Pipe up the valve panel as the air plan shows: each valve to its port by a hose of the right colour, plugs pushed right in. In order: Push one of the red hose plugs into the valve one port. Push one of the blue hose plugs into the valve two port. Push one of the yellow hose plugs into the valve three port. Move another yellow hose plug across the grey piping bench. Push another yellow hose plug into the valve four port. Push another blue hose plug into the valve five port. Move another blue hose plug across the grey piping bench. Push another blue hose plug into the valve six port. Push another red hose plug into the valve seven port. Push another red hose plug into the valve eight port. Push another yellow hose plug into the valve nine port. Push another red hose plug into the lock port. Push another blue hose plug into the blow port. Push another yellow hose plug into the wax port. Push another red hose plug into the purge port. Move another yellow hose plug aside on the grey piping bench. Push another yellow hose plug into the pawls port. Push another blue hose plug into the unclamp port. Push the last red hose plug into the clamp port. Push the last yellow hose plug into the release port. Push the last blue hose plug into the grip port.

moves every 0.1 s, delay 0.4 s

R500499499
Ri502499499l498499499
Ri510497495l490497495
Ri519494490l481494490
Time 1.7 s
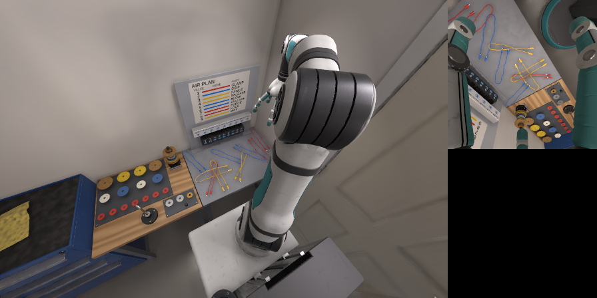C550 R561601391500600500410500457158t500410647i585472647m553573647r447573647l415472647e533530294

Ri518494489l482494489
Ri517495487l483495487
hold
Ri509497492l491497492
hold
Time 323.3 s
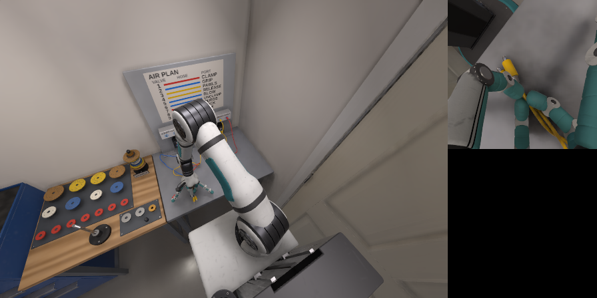C550 R456712344508592461482540590008t500489632i611464631m508510634r492510634l388463629e483564332

hold
Rm494499496
hold
Rm493499496r505499498
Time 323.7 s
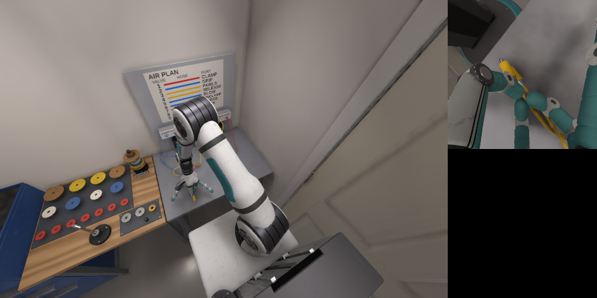C550 R456710344508592461482540590008t500489632i611464631m508509634r492510633l388463629e483563331

Rr506499498
Rm493499496r506499498
Rr506499497
Rm492499495
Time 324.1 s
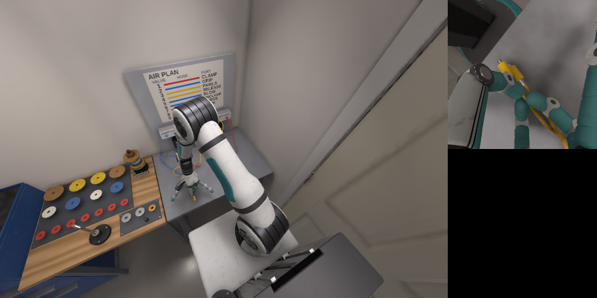C550 R456710344508592461482540590008t500489632i611464631m508509633r492509633l388463629e483563331

hold
Rr506499497
Rm492499495
Rm491499495
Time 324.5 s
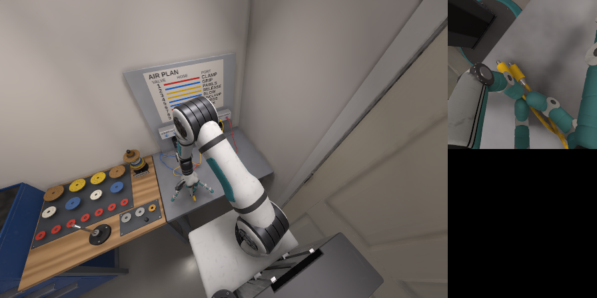C550 R456710344508592461482540590007t500489632i611464631m508509633r492509633l388463629e483563331

R503498501500497500500
R506497503500494500500r507499498
R511497506500490500500
R515497507500486500500
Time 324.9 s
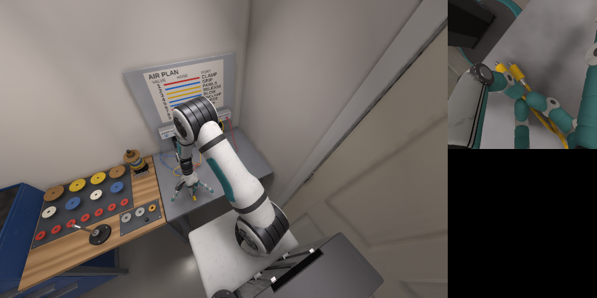C550 R456710344508592461482540590007t500489632i611464631m508509633r492509632l388463629e483563331

R517499508500483500500m490500495
R517502509500483500500
R517505508500484500500
R516508507501484500500r508499498
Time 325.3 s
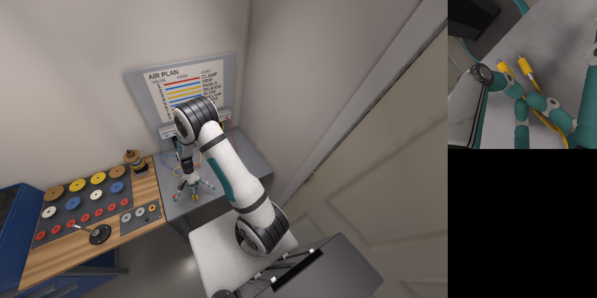C550 R461709346513592463469540586007t500489632i611464631m508509633r493509633l388463629e484562331

R514509506501487500500
R511509505500490500500r508499497
R507509504500493500500m489499495
R504507502500496500500m489499494
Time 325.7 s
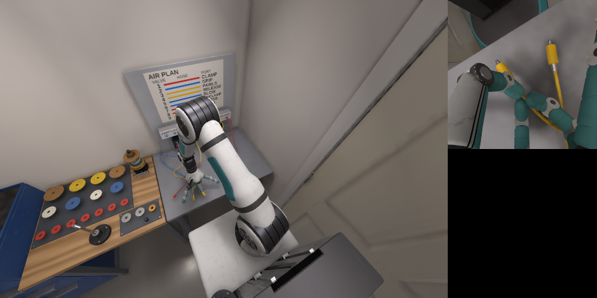C550 R468712350522592467447540575007t500489632i611464631m508509633r493509633l388463629e484564333

R503504500r508499497
hold
R501499499501500500500m488499494
R501499500m488499493
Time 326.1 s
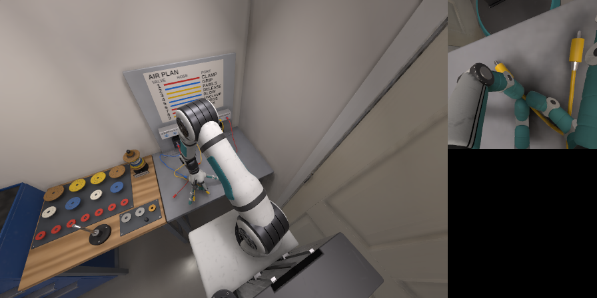C550 R471716352526592470439540569007t500489632i611464631m508509633r493509633l388463629e484567335

Rr509499496
hold
hold
hold
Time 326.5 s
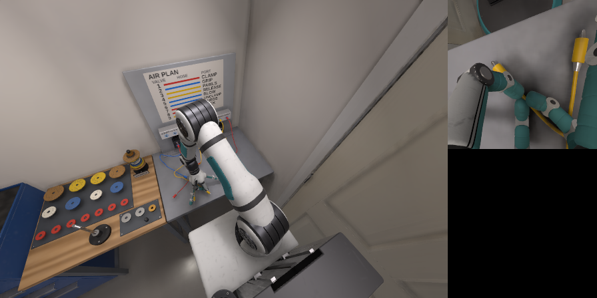C550 R471716352526592471439539569007t500489632i611464631m508509633r493509633l388463629e483567335

R501499499t500499501m488500493r508500497
Rt500495501m490504493r506504497
R501498500t500492500m493507493r503507497
Rt500490500m496511494r501511497
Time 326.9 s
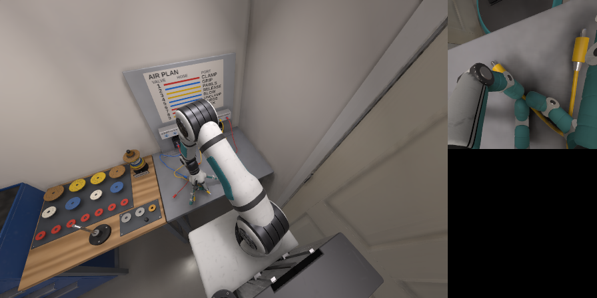C550 R471716352526592471439539569007t500489632i611464631m508509633r493509633l388463629e483567335

Rt500491500m498511495r499511498
Rm500508496r498508499
Rm501505498r497505501
Rm501502499r497502502
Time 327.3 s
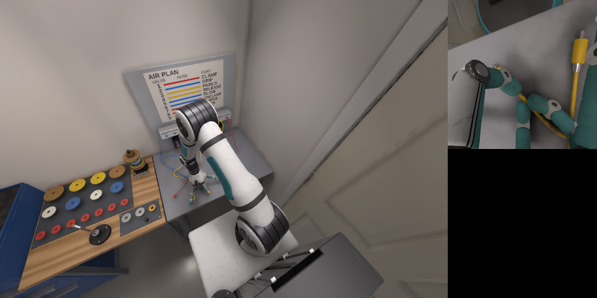C550 R471716352526592471439539569017t500483633i611464631m507514631r492514631l388463629e483567335

Rm502500501r500502502
R501499499m504497503r499501502
R501498499m505496504r499500502
R501495499
